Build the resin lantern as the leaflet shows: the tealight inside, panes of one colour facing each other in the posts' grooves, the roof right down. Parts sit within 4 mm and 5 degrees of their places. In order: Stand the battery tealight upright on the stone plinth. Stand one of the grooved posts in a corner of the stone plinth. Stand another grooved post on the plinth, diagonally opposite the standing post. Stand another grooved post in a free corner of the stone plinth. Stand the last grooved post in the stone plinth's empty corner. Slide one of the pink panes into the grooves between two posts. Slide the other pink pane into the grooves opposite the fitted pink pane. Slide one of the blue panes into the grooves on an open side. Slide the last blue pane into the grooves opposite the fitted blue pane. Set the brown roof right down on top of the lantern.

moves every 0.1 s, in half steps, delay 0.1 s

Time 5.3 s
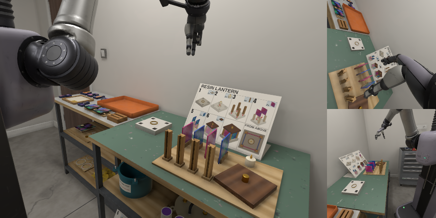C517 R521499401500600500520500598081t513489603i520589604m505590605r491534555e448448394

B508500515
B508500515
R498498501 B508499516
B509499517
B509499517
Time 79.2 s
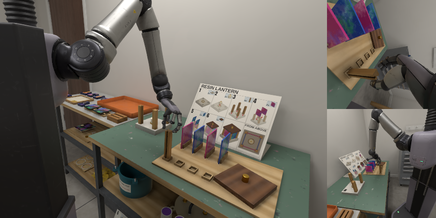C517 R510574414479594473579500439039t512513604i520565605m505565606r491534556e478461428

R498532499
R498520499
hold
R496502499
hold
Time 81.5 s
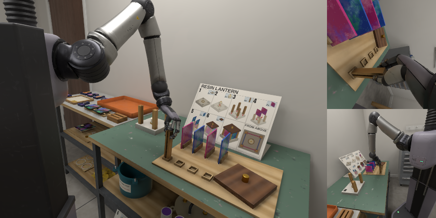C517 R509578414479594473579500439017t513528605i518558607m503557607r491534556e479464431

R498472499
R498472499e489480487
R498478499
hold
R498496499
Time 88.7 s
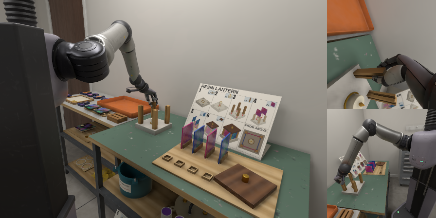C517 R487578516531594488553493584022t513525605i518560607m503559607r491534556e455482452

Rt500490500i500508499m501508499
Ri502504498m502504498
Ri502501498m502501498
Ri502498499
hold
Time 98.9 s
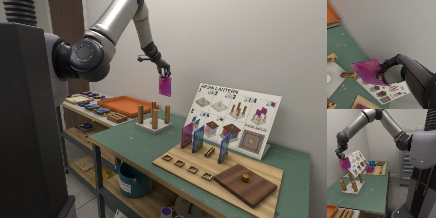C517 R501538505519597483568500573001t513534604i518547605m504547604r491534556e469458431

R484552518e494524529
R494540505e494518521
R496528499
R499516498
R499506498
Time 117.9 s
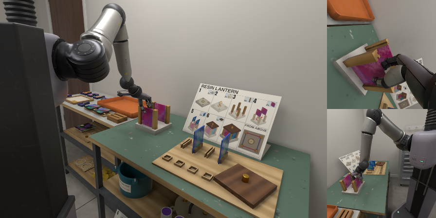C517 R481578487526596490560492580022t513522604i520557605m505557605r491534556e450467444

R528436477501514502500
R559442455503530505500
R588462432504544507500
R612482416506556508500
R623496406506562508500
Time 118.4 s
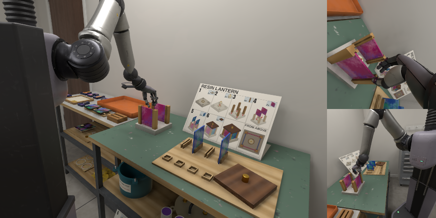C517 R491567479521597488574493567023t512522604i520557605m505557605r491534556e455459436

R628500402506564508500
R629500400509566507500
R627500399509566507500
R627500399511566505500
R627500399510564503500
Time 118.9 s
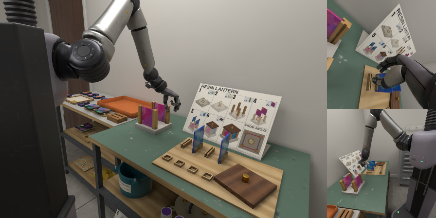C517 R519567457508599486597496523023t512522604i520557605m505557605r491534556e470459431

R627500399510564503500
R627498399510564501500
R627498399512564501500
R624500401513564499500
R619502403511562499500
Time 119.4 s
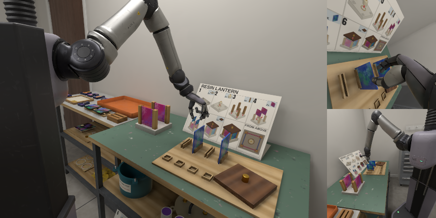C517 R547568435500600493597498475023t512522604i520557605m505557605r491534556e488463420

R606506412509556498500e571542450
R590516426507546498500e556548472
R565524446505534497500e543548489
R541532466503522497500
R520528483
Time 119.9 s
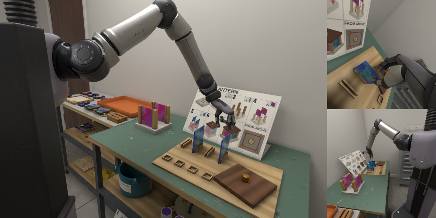C517 R568572418499600500581500441023t512522604i520557605m505557605r491534556e501472413

R508518494
R501506498501502498500
hold
R498498499
hold
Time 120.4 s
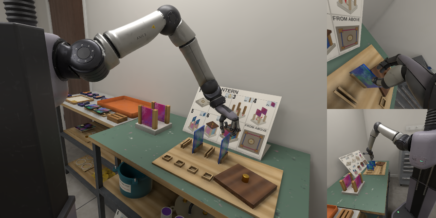C517 R569574417500600500579500439023t512522604i520557605m505557605r491534556e502475413

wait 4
R498498501
hold
hold
R498498501
hold
hold
R496508499
R496518499498498501500
R496528499
R498532499
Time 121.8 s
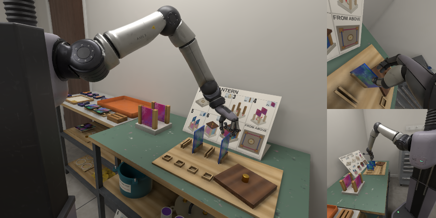C517 R569576417500600499579500439023t512522604i520557605m505557605r491534556e503476414

R498534499
R498530499
R498518499
hold
hold
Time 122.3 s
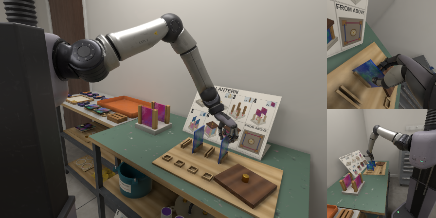C517 R569583417500600499580500439023t512522604i520557605m505557605r491534556e504481415

hold
Rt501506500i498497500m498497500
Rt500506500i499497500
Rt500506500i499497500m499496500
Rt500507500i500497500m500496500
Rt501507500i500497500m500496500
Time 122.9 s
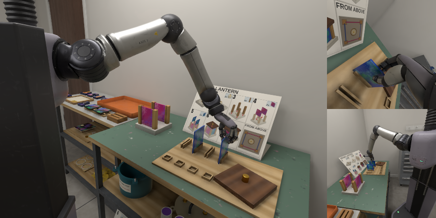C517 R569583417500600499580500440014t513528604i518554605m503553605r491534556e504481415

Rt501508499i500497500m500496499
Ri500496500m500495499
Ri500496499m500495498
Rt500504499i499495499
Rt500506498i499494498m500495498
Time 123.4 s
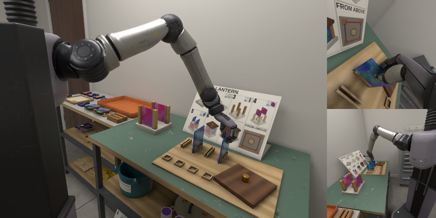C517 R569583417500600499580500440002t514534604i518549605m503548604r491534556e504481415

Rt500508497
Rt500509497i499494498
Rt500510497
Rt500511496
R498494499
R498484499
R498476501
R498470501
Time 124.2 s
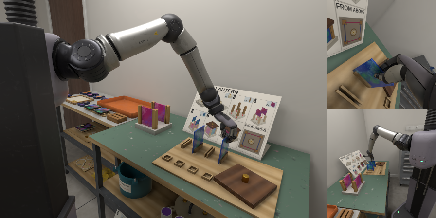C517 R569581417500600499580500440001t513535604i517548605m503548604r491534556e504479415

R498468499
R498468499
R496474499
hold
hold
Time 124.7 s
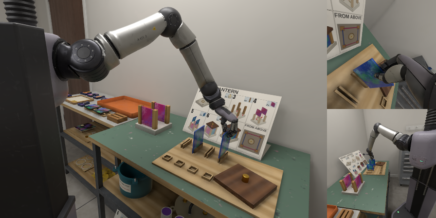C517 R568576417500600499580500440001t513535604i517548605m503548604r491534556e502475413

hold
hold
R498478501
R495456503
R489432509e473458494
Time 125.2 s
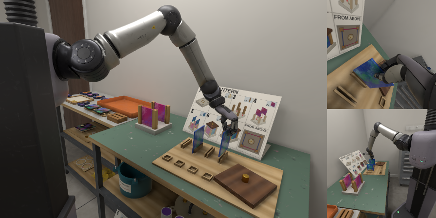C517 R568572417500600499580500440001t513535604i517548605m503548604r491534556e501473412

R476416518e457446504
R457404540e443438511
R437402559
R417414578
R403432593
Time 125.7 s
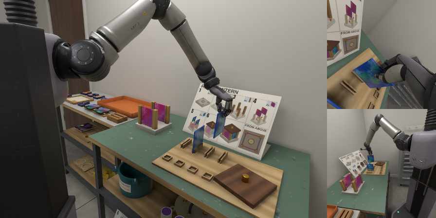C517 R559554427500600499580499440001t513535604i517548605m503548604r491534556e489460414

R394452601498500499500
R390468608e436480542
R387480609e437490546
R385486609500500500500e444496544
R385486609500498500500e453502539
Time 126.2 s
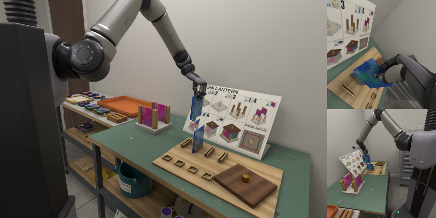C517 R536546450501600498580498440001t513535604i517548605m503548604r491534556e475455423

R388486607
R388486607
R388486607500500500500
R386486607
R386486607
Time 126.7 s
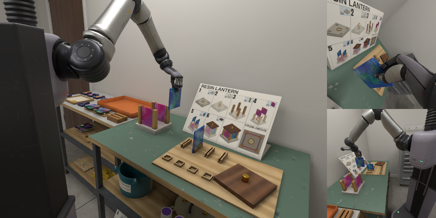C517 R513543474502600498580497440001t513535604i517548605m503548604r491534556e465458432

R386486607501498498500
R386486607e467546551
R392488602
R400490596
R415502579e478564548
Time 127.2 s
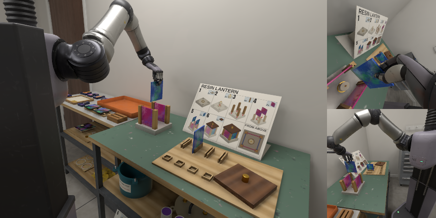C517 R490541498503600498580496441001t513535604i517548605m503548604r491534556e457468444

R429514565
R453526541
R473530521
R488528507
R494524500
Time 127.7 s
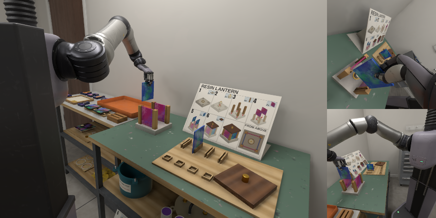C517 R480547507503600498580497441001t513535604i517548605m503548604r491534556e454479450

hold
R499506498
hold
hold
hold
hold
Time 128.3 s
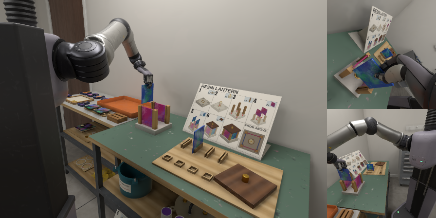C517 R480548507503600498580497441001t513535604i517548605m503548604r491534556e454480451

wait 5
R497496495
hold
hold
hold
hold
R499502496499500498500
R497506495
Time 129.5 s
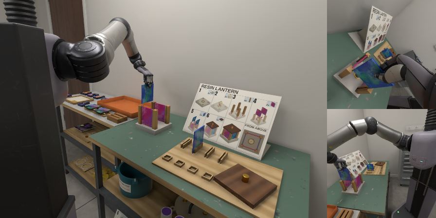C517 R480548507503600498580497441001t513535604i517548605m503548604r491534556e454480451

R497508495
R497510497
R497510497
R499510498
hold
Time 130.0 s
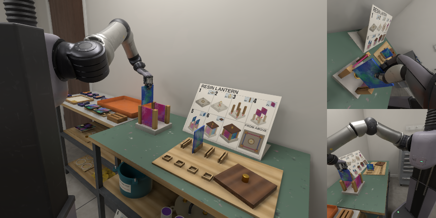C517 R480551507504600497580495441001t513535604i517548605m503548604r491534556e454481451

hold
hold
hold
R497512497
R497528497
R497548497
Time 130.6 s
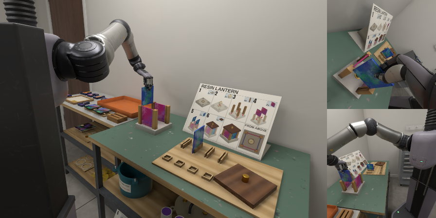C517 R480553507504600497580496441001t513535604i517548605m503548604r491534556e454482452

R499560498
R499568498
R499572498
R499570498
R499564498
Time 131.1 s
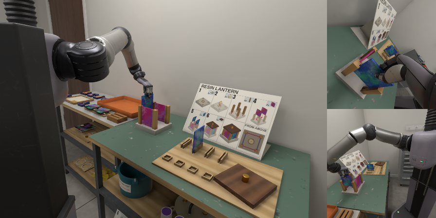C517 R480567507504600497580495441001t513535604i517548605m503548604r491534556e454491455

R499550498
R499536498
R499526498
R497518497
R497510497
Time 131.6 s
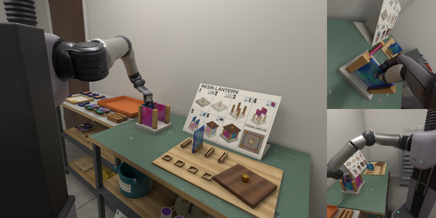C517 R480577507504600497580495441001t513535604i517548605m503548604r491534556e454497456

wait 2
Rt499501499i500495498m500497498
Rt500501500i500498500m500499500
Rt500499500i500501500m500501500
Rt500499499i500503500m500503500
Rt500498500i499504500m500504500
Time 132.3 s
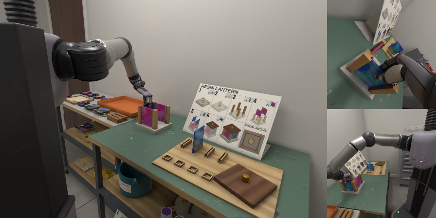C517 R480578507504600497580495441003t513533605i517549605m503548604r491534556e454497456

Rt500496500i499505500m499505500
Rt500490500i501507500m501507501
Rt500491500i502505500m502505501
Rt500493500i503503500
Rm502501500
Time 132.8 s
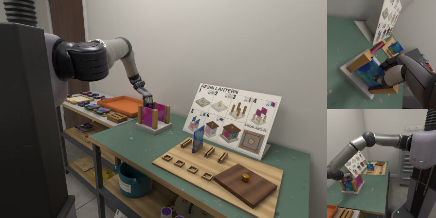C517 R480578507504600497580495441020t513524604i518556605m504556605r491534556e454498456

Rm501501500
R499484498
R499464498
R510446486
R526436468
